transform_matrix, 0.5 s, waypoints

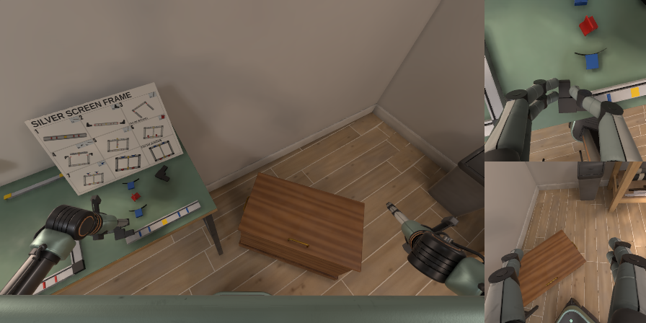R 336 -484 154, 50 -46 -73, -77 -63 -13, 126, tips 0 -75 146, 12 74 147, -12 74 147. L 367 413 57, 28 8 -96, 23 -97 -1, 15, tips 0 15 145, 12 -17 146, -12 -17 146. Base. Head 0 56. Camera 121 0 801, 56 0 -83, 0 -100 0
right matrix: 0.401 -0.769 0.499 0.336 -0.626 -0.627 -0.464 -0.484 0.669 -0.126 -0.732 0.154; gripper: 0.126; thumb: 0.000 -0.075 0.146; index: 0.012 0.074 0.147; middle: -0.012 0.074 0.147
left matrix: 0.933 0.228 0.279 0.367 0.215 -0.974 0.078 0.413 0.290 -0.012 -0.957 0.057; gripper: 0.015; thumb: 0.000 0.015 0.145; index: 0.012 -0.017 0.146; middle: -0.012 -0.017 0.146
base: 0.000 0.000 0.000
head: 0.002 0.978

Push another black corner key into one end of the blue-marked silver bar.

right matrix: 0.401 -0.769 0.498 0.336 -0.626 -0.627 -0.464 -0.484 0.669 -0.125 -0.733 0.153
left matrix: 0.902 0.430 0.039 0.333 0.429 -0.903 0.038 0.453 0.051 -0.018 -0.999 0.025; gripper: 0.001; thumb: 0.000 0.006 0.142; index: 0.012 -0.010 0.144; middle: -0.012 -0.010 0.144
